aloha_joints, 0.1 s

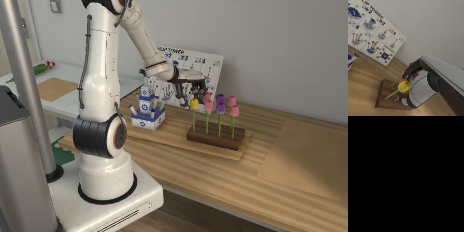R joints -33 11 130 -118 28 116, 587 244 198, 27 -7 -96, 95 18 25, 51, tips 21 31 176, 34 102 178, 9 102 178, -14 57 94, -30 56 85. Torso joints 581. Base. Camera -253 -751 850, 52 70 -49, 79 -61 -2
[-0.573, 0.197, 2.261, -2.065, 0.488, 2.032, 0.37, 0.021, 0.031, 0.176, 0.034, 0.102, 0.178, 0.009, 0.102, 0.178, -0.014, 0.057, 0.094, -0.030, 0.056, 0.085, 0.581, 0.000, 0.000, 0.000]

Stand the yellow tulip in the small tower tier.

[-0.573, 0.209, 2.267, -2.120, 0.502, 2.084, 0.23, 0.021, 0.041, 0.176, 0.034, 0.091, 0.178, 0.009, 0.090, 0.178, -0.014, 0.057, 0.093, -0.030, 0.056, 0.084, 0.581, 0.000, 0.000, 0.000]
